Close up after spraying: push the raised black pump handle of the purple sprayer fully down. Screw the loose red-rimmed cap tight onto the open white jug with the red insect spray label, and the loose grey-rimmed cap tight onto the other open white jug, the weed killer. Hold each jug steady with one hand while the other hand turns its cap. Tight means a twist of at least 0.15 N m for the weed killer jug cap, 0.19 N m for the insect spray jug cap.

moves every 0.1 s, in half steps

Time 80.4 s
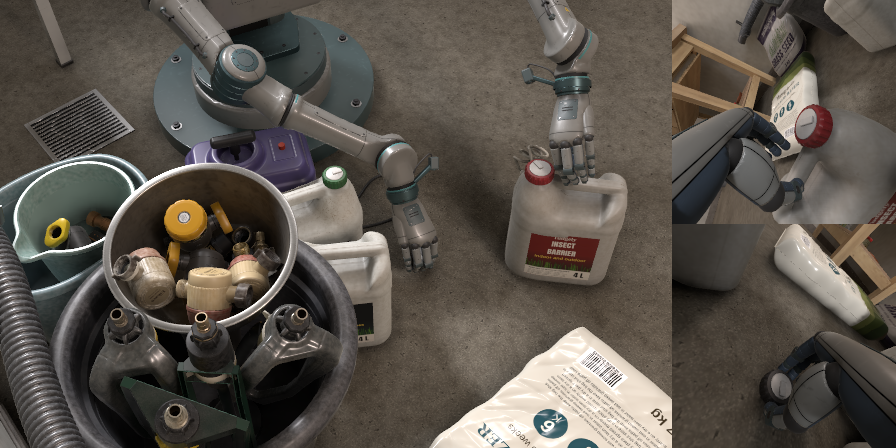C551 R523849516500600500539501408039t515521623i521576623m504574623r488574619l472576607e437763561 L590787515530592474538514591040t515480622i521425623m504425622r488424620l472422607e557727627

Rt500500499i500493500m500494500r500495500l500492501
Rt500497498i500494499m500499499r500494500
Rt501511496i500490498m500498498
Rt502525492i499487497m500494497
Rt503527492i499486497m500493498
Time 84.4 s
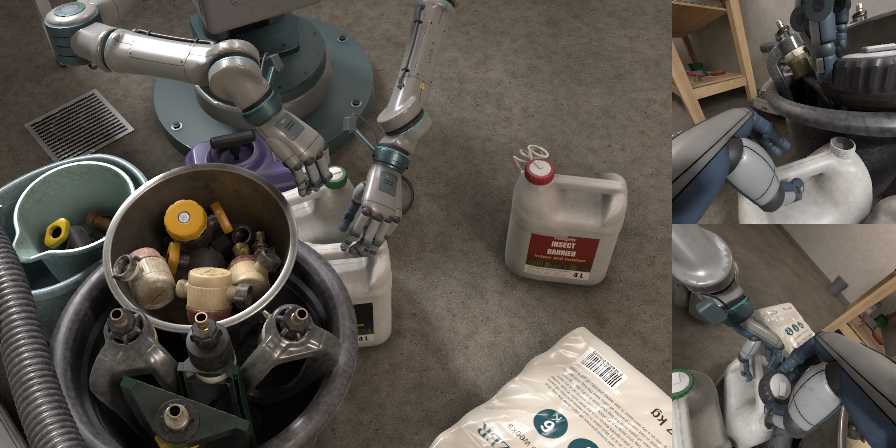C551 R473757489501600500585499447034t516521621i521572623m504569623r488564619l472565608e376721542 L488787480445580476488521597040t515480622i521425623m504425622r488424620l472422607e532723594

L484524493
L477534491
L473538490
L477534491
L482528494
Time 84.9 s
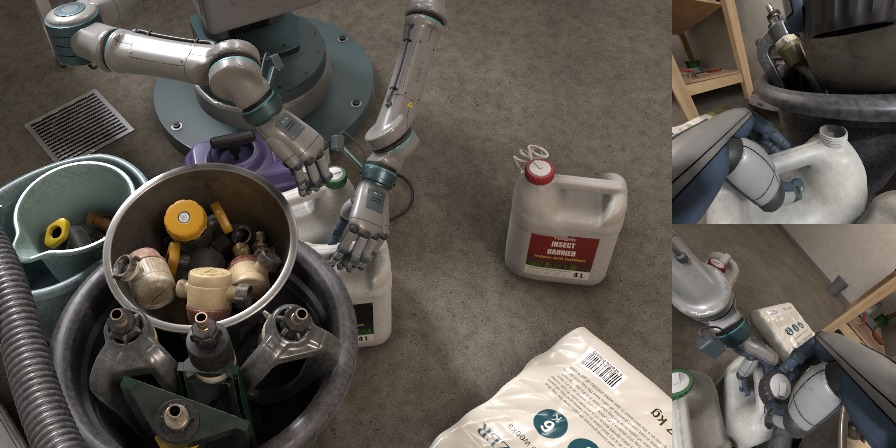C551 R473757489501600500585499447034t516521621i521572623m504569623r488564619l472565608e376721542 L482795478445580476488521597040t515480622i521425623m504425622r488424620l472422607e527729590

L491516496
hold
Ll500501500
hold
Lt500497500i500502500m500501501r500503500
Lt500494500i500505500m500504501r500506500
Ll500499500
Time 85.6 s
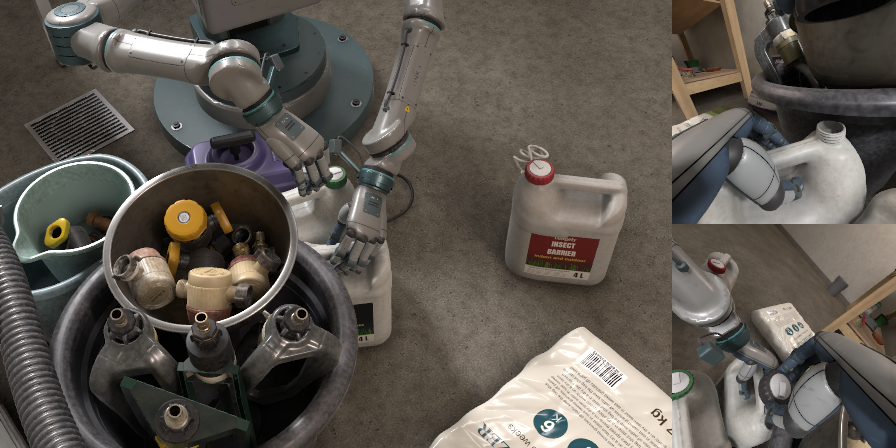C551 R473757489501600500585499447034t516521621i521572623m504569623r488564619l472565608e376721542 L481797478446580476488521597036t515477622i521427623m504426623r488427620l472423607e526731589

Lt500495500i500505500m500506500r500506500
Lt500495500i500505500m500506500r500506500
Lt500495500i500505500m500506500r500506500
L498500500t500495500i500501500m500506500r500506500
Lt500495500m500506500r500506500
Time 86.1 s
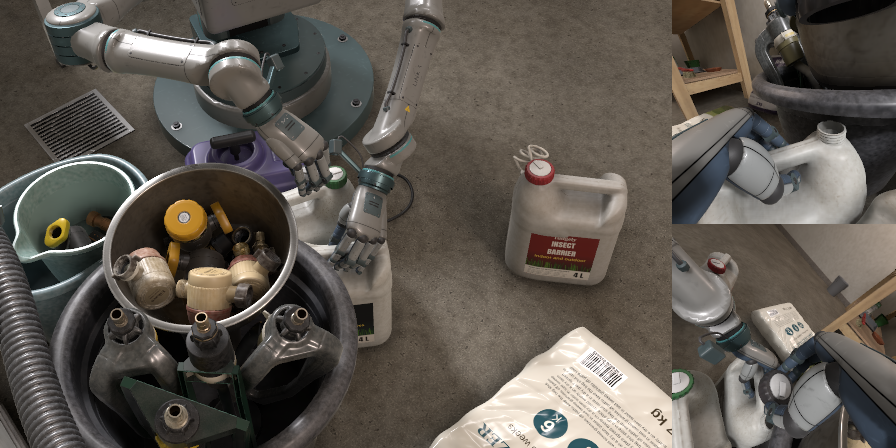C551 R473757489501600500585499447034t516521621i521572623m504569623r488564619l472565608e376721542 L481796477445580476488521597021t515469622i521431623m504435623r488436620l472422607e526731589

Rt502526492i498480495m501490496 Lt500495500i500501500m500506500r500506500
Lt500495500r500506500
Lt500496499m500501499r500501499
Li500507499m500504498r500503499
L497502503t502481491i500517496m500509496r500505498l500501500
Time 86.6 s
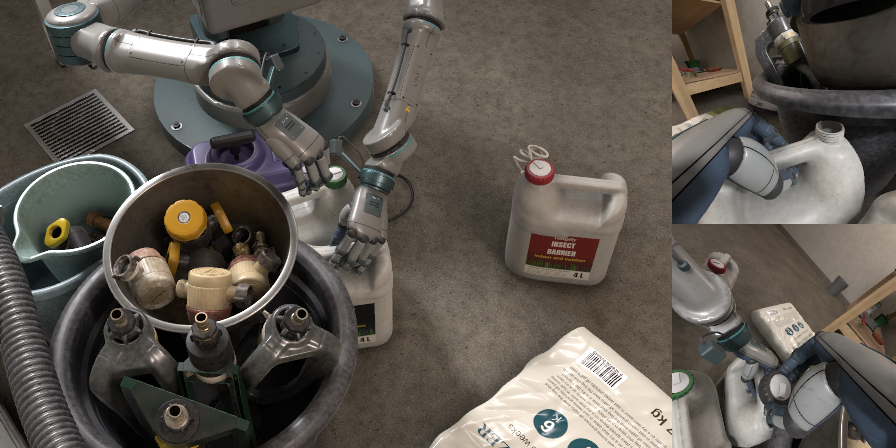C551 R473757489501600500585499447034t516521622i520571623m504569622r488564619l472565608e376721542 L482796477446580476487521597016t515464622i521430624m504438624r488440620l472422607e526731589

Lt505468482i499526493m500514495r500506498l500502500
Lt506461475i499528491m501514494r501506498l500503500
Lt506463476l500507501
Lt507463476l500507501
L497488503
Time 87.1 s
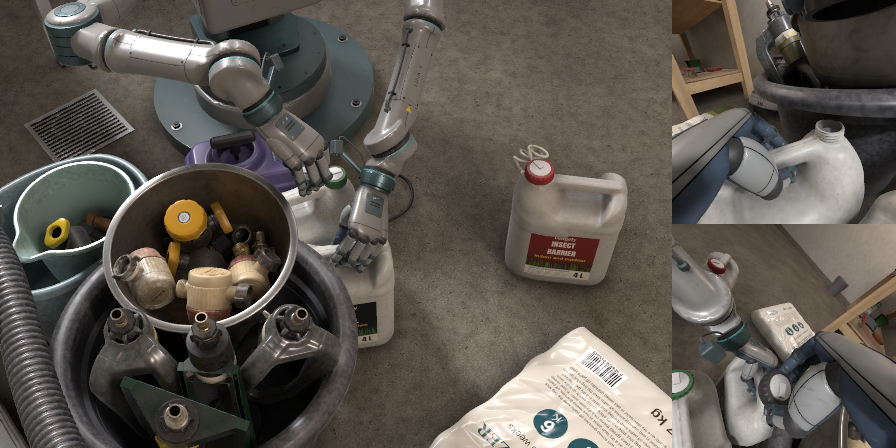C551 R473757489501600500585499447034t516521622i520571623m504569622r488564619l472565608e376721542 L482797477446580475487521597009t515461621i521434623m505442622r488445619l472429608e526731589

L500474502l501499500
Rt501527492i500482496m501491497 L516468500i499527491m500511495r500502499l501496500
L542466497
L564466494t507462475i497525492r500503499l500499500
L572468494
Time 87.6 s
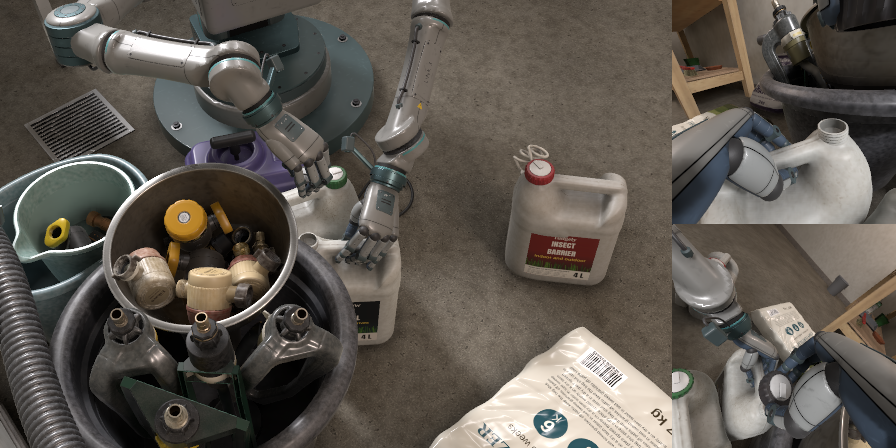C551 R473757488501600500585499447034t514521622i521571623m504569622r488564619l472565608e376721542 L488795478445580477488520597009t515463621i524436623m504443622r488444619l473426608e530732591

L577462495
L577464495
L573466496
L571464495
L569460495
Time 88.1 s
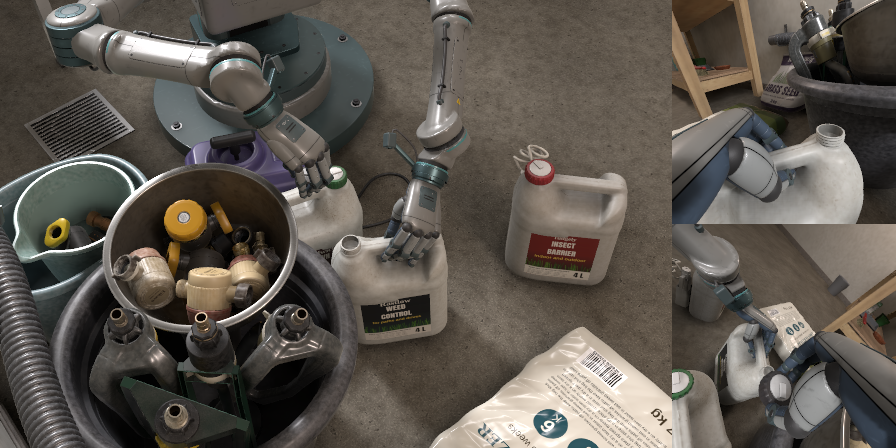C551 R473757488501600500585500447034t514521622i521571623m504569622r488564619l472565608e376721542 L507794478445580477488520597009t511463621i517435623m504444622r488446618l473427608e535736595

L565466498
R514500509500490498500t504527492i499481496 L559470508
R537504521499476494500 L555472519
R564510531498460490500e536530488 L547472535e542488540
R584514537497448486500e554540486 L533474550
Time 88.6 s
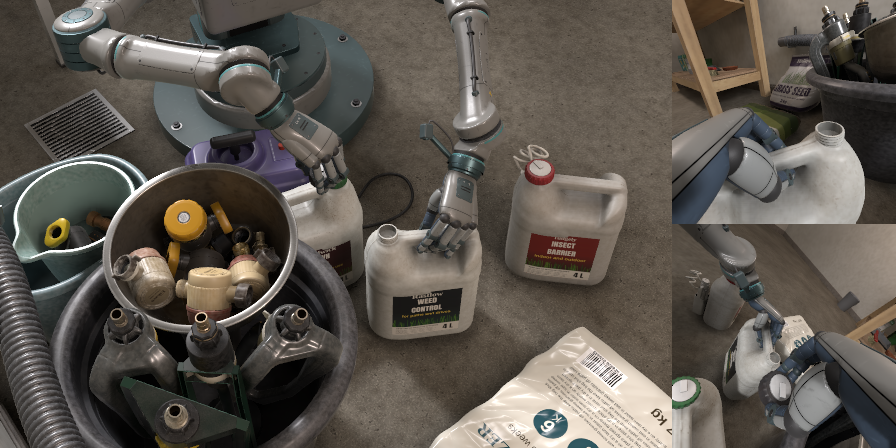C551 R481759492504600500592496462034t514521622i522571623m504569622r488564619l472565608e381724541 L521792482445580476488520597009t511464621i517436623m504443622r488446618l473427608e540738600

R593518543499442484500e571542487 L523476556
R596516545499442484500e582542492 L517476560
R598516544498440482500e596542497 L515474560
R595516541499442484500e610534509 L515478560
R586518536497446484500e613524518 L515476560
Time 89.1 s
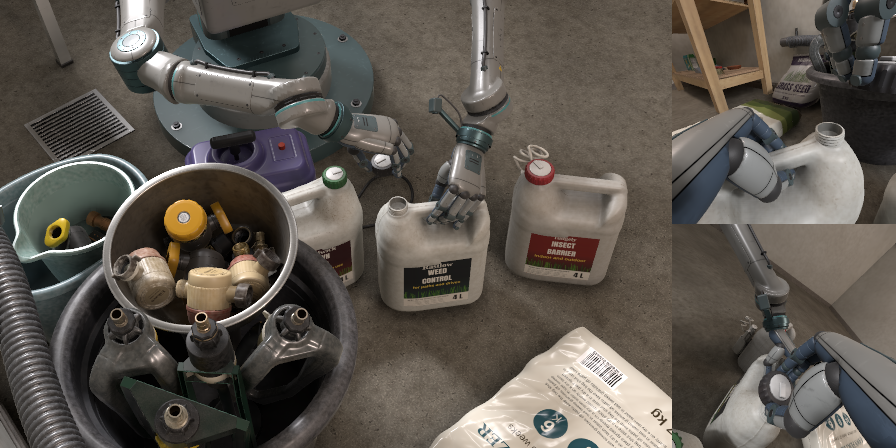C551 R507765503517598506597482515034t514521622i522571623m504569622r488564619l472565608e405734540 L526792498445580476487520597009t511463621i517436623m504444622r488446618l473427608e552733615

R575518533497454486500t505527492e611516529 L517476560
R547522520498472490500e577512524 L516476554
R523530511499488496500e538518516 L515478548
R504522501498496498500e511514506 L511478539
R500506500e500504502 L508476529
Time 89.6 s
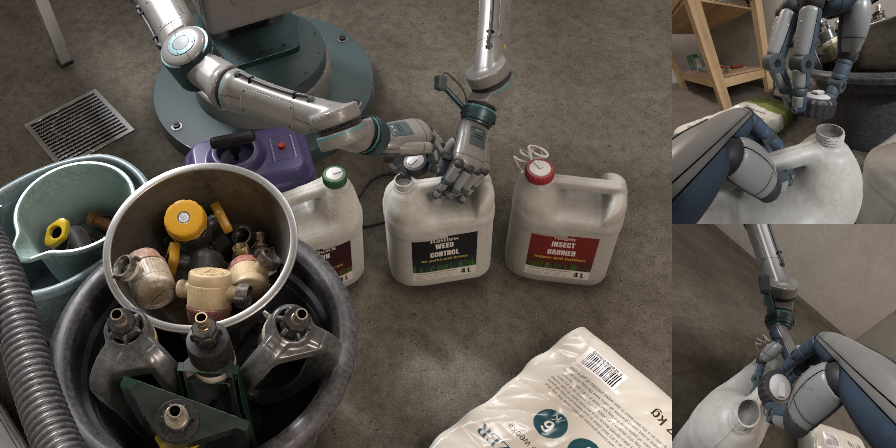C551 R519772508522597510589476538034t516521622i522571623m504569622r488564619l472565608e422739545 L529792512445580476487520597009t511463621i517436623m504444622r488446618l473427608e558731628

R498496500 L506478517
hold
L504478501
hold
hold
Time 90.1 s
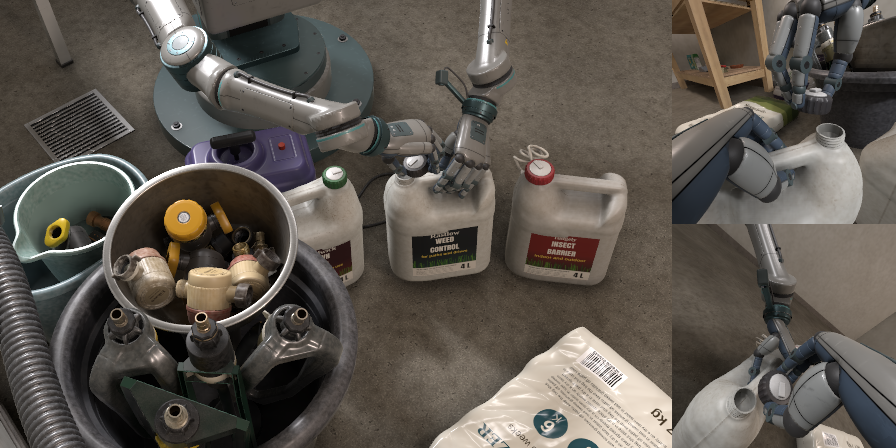C551 R519772508522597509589476538034t516521622i522571623m504569622r488564619l472565608e422739544 L529792514445580476487520597009t510464621i517436623m504444622r488446618l473427608e559731630

hold
hold
R498492502
hold
hold
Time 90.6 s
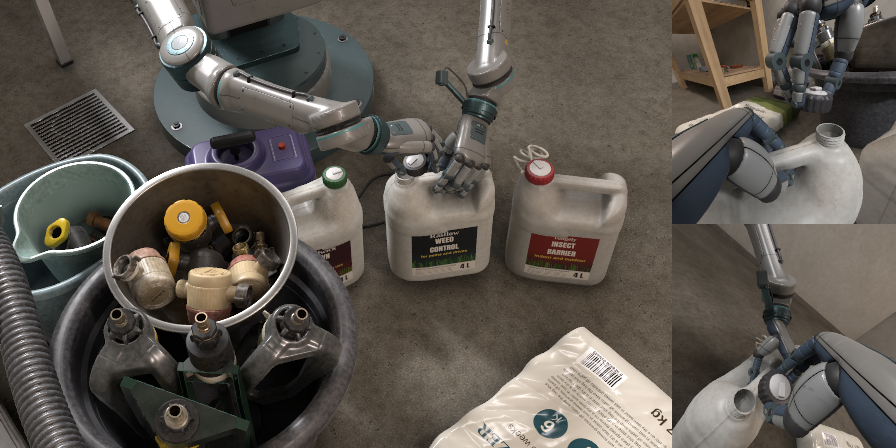C551 R519772508522597509589476538034t516521622i522571623m504569622r488564619l472565608e421738544 L529792514445580476487520597009t511463621i517436623m504444622r488446618l473427608e559731630

hold
R485504507504500499500
R472514514508498500500t502526492i498480495
R468518513
R474516512502500500500
